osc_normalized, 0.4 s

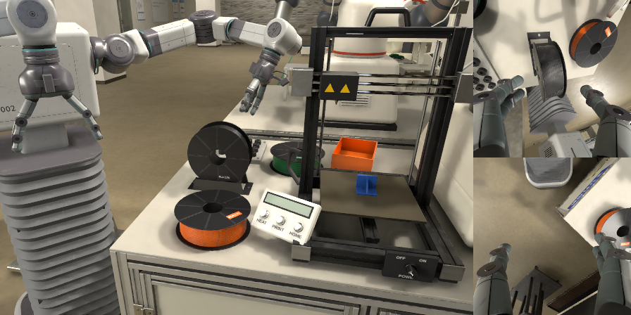R 490 15 297, 0 0 -100, 0 100 0, 126, tips 0 -75 146, 12 74 147, -12 74 147. L 399 543 264, -6 -45 -89, 66 -69 31, 90, tips 0 54 147, 12 -52 147, -12 -52 147. Camera 1244 -34 529, -78 50 -39, 54 84 0

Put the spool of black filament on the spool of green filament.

[0.000, 0.001, 0.000, 0.000, 0.000, 0.000, -1.00, 0.000, 0.000, 0.000, 0.000, 0.000, 0.000, 0.000, 0.000, 0.000, -0.147, -0.017, -0.099, -0.350, 0.188, 0.591, -0.53, 0.000, 0.046, -0.009, 0.000, -0.045, -0.004, 0.000, -0.045, -0.004]
